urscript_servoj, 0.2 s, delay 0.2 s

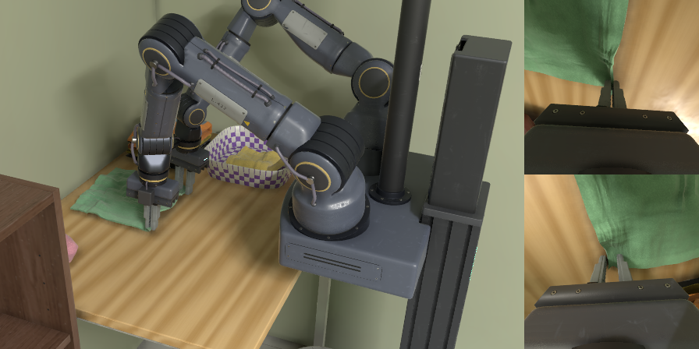R joints -1 65 11 91 -60 37 -27, 516 -96 14, 9 -1 -100, 99 -11 9, 19. L joints -7 62 2 95 -50 30 -32, 498 100 22, 9 1 -100, -99 -10 -9, 3. Torso joints 552. Base. Camera -210 1222 866, 32 -82 -48, -93 -38 3
servoj([-0.0116, 1.1353, 0.1921, 1.5798, -1.0386, 0.6377, -0.4680]) # right
rq_move(210) # right
servoj([-0.1234, 1.0812, 0.0365, 1.6565, -0.8694, 0.5306, -0.5626]) # left
rq_move(248) # left
set_torso([0.552])
set_base([0.000, 0.000, 0.0000])

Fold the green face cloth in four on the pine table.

servoj([-0.0083, 1.1477, 0.1938, 1.5568, -1.0333, 0.6479, -0.4831]) # right
rq_move(227) # right
servoj([-0.1228, 1.0807, 0.0376, 1.6564, -0.8696, 0.5317, -0.5652]) # left
rq_move(254) # left
set_base([0.000, 0.000, 0.0001])
